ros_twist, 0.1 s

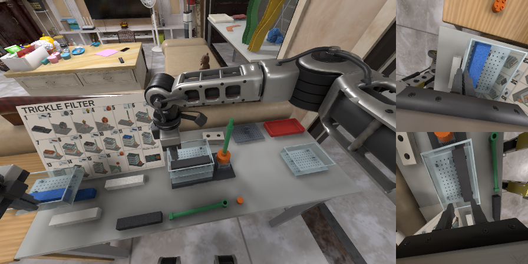R 393 66 932, 0 0 -100, -99 -16 0, 39. L 255 450 881, 0 0 -100, 99 15 0, 3. Base. Camera 119 -2 1313, 67 -2 -74, -3 -100 0

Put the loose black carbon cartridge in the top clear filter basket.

right_twist: {linear: {x: -0.193, y: 0.111, z: -0.006}, angular: {x: 0.00, y: -0.01, z: -0.04}}
right_gripper: {position: 0.039}
left_twist: {linear: {x: 0.000, y: 0.000, z: 0.000}, angular: {x: 0.00, y: 0.00, z: 0.00}}
left_gripper: {position: 0.000}
cmd_vel: {linear: {x: 0.000, y: 0.000}, angular: {z: 0.00}}
